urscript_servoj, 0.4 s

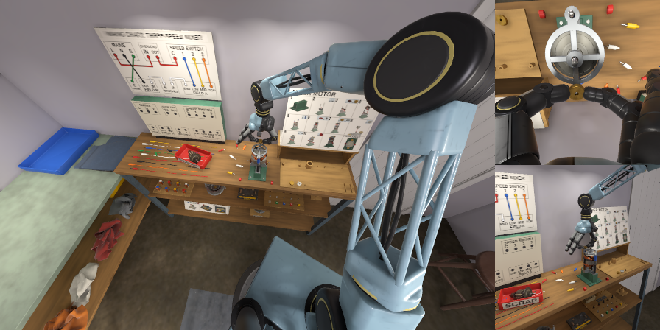R joints -25 35 30 95 -20 56 -47, 551 499 186, -1 0 -100, -32 95 0, 17, tips 0 -23 157, 30 110 168, 0 18 159, -30 108 170. Torso joints 531. Camera 14 242 807, 50 31 -81, 53 -85 0
servoj([-0.4324, 0.6079, 0.5183, 1.6562, -0.3511, 0.9703, -0.8206])
rq_move(226)
set_thumb([0.000, -0.023, 0.157])
set_index([0.030, 0.110, 0.168])
set_middle([0.000, 0.018, 0.159])
set_ring([-0.030, 0.108, 0.170])
set_torso([0.531])

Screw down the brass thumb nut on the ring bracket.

servoj([-0.5540, 0.5780, 0.3424, 1.6532, -0.2318, 0.9525, -0.1898])
rq_move(249)
set_thumb([0.000, -0.021, 0.156])
set_index([0.030, 0.101, 0.173])
set_middle([0.000, 0.017, 0.158])
set_ring([-0.030, 0.101, 0.173])
